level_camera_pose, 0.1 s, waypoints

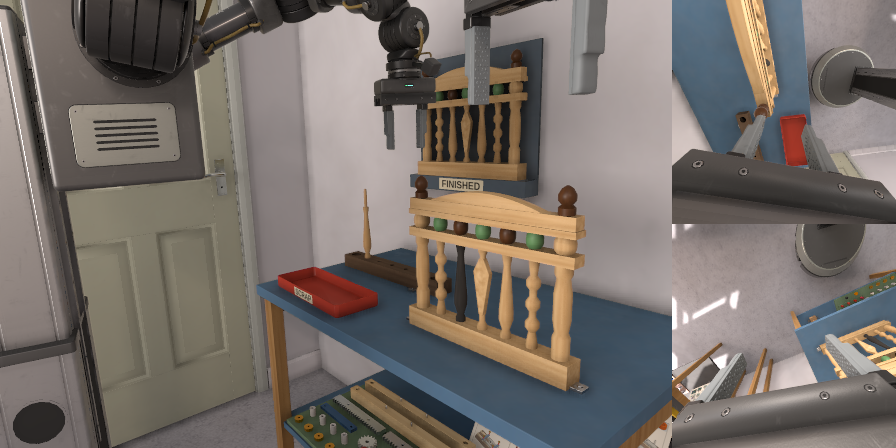R 172 -29 433, 0 100 0, -40 0 92, 110. L 136 33 927, 0 100 0, -97 0 -23, 52. Base. Camera 433, -1 20 98, 100 5 0
R543493358500600500460500592110 L534508482500600500403500477052 B500500500

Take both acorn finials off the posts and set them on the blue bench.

L539511487500600500411500455052
